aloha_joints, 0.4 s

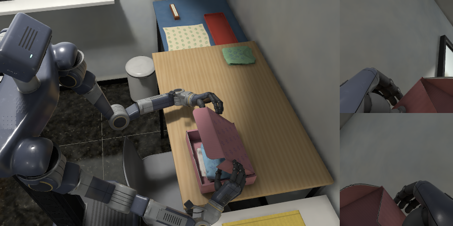R joints 1 42 29 40 98 -77 -60, 660 -115 1030, 21 98 -4, 67 -11 73, 54, tips 14 10 124, 21 80 126, 4 79 125, -12 76 121, -27 78 109. L joints -3 31 29 58 104 -66 -59, 644 135 1035, 39 -92 -5, -64 -23 -73, 9, tips 16 -34 124, 22 -58 126, 4 -57 126, -12 -56 122, -27 -61 109. Torso joints 601. Base. Camera 445 -641 1996, 1 63 -78, 100 -3 -1
[-0.061, 0.544, 0.508, 1.010, 1.813, -1.157, -1.025, 0.09, 0.016, -0.034, 0.124, 0.022, -0.058, 0.126, 0.004, -0.057, 0.126, -0.012, -0.056, 0.122, -0.027, -0.061, 0.109, 0.011, 0.736, 0.514, 0.696, 1.716, -1.350, -1.056, 0.57, 0.014, 0.010, 0.124, 0.021, 0.080, 0.126, 0.004, 0.079, 0.125, -0.012, 0.076, 0.121, -0.027, 0.078, 0.109, 0.601, 0.000, 0.000, 0.000]

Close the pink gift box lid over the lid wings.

[-0.061, 0.542, 0.509, 1.010, 1.814, -1.158, -1.025, 0.10, 0.016, -0.035, 0.124, 0.021, -0.059, 0.125, 0.004, -0.059, 0.125, -0.012, -0.059, 0.122, -0.027, -0.061, 0.109, 0.050, 0.683, 0.434, 1.039, 1.519, -1.226, -0.842, 0.00, 0.017, 0.049, 0.116, 0.020, 0.057, 0.120, 0.004, 0.066, 0.122, -0.013, 0.070, 0.121, -0.027, 0.073, 0.109, 0.601, 0.000, 0.000, 0.000]
